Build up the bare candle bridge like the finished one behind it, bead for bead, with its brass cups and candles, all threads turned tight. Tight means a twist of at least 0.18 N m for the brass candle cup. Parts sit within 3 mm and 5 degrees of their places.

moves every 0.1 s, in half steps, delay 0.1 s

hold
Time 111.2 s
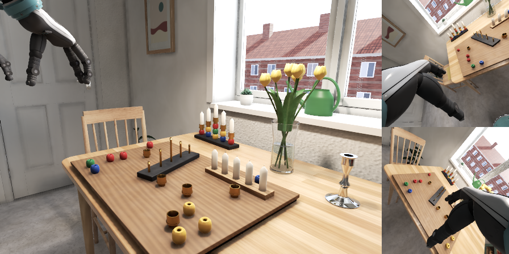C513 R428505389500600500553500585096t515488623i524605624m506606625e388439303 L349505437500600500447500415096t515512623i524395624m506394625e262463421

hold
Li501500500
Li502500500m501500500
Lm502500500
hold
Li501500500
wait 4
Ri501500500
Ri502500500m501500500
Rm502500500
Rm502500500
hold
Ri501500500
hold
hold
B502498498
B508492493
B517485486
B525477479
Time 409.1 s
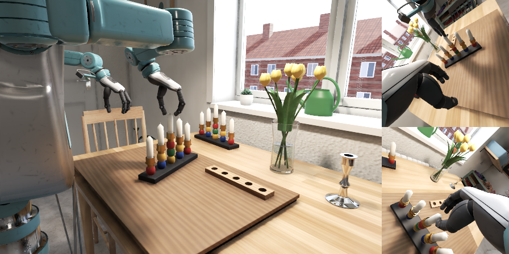C513 R483533463500600500597500477033t515523624i524570625m507571625e491478404 L423540504500600500402500521052t515487624i524420626m506419625e329482513

R559488412500500500500i500505500e552432421
R560508407e548444414
R559520405e543460413
R560524407498498501500
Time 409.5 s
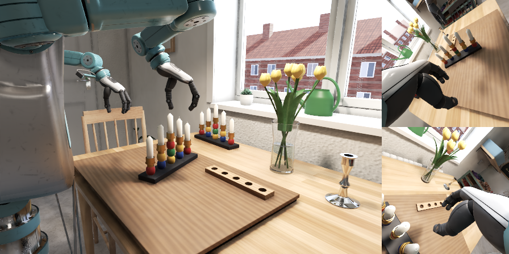C513 R494529445500600500597500478052t515514624i524580625m507581625e501464388 L423541504500600500402500521052t515487624i524420626m506419625e330481513

R561524408
R561524408
R558526408e525506400
R557526409e516506403
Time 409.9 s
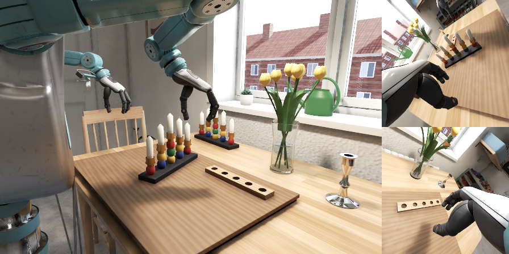C513 R505533428500600500598500479052t515514624i524580625m507581625e509463368 L423540504500600500402500521052t515487624i524420626m506419625e329482513

R555522417e512516401
R550522425e507528409
R537518442e502520431
R524510462e498508452
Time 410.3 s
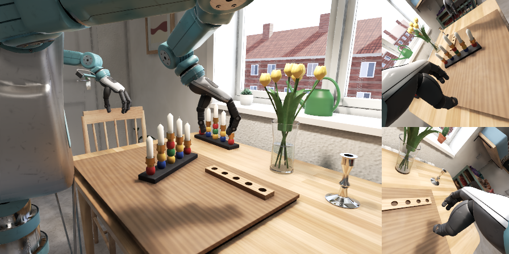C513 R518539408499600500598501478052t515514624i524580625m507581625e512467347 L423540504500600500402500521052t515487624i524420626m506419625e330481513

R513502483e498502478
Re499498498
hold
hold
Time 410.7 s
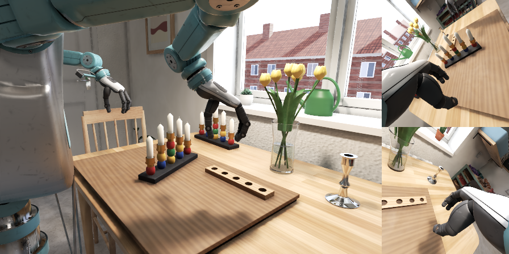C513 R521541403500600500598500478052t515514624i524580625m507581625e512468341 L423541504500600500402500521052t515487624i524420626m506419625e330481513

hold
hold
hold
hold
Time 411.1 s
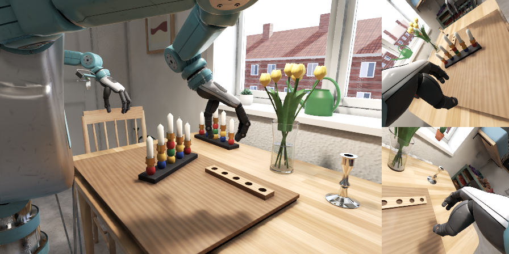C513 R521540403500600500598500478052t515514624i524580625m507581625e512468342 L423540504500600500402500521052t515487624i524420626m506419625e329481513

hold
hold
hold
hold
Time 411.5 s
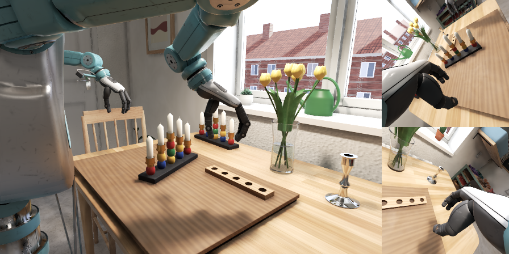C513 R521540403500600500598500478052t515514624i524580625m507581625e512468342 L423540504500600500402500521052t515487624i524420626m506419625e329481513

hold
hold
hold
hold
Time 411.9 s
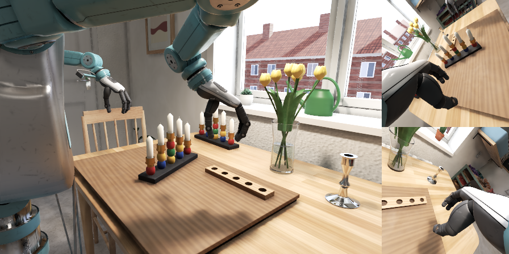C513 R521540403500600500598500478052t515514624i524580625m507581625e512468342 L423540504500600500402500521052t515487624i524420626m506419625e329481513

done
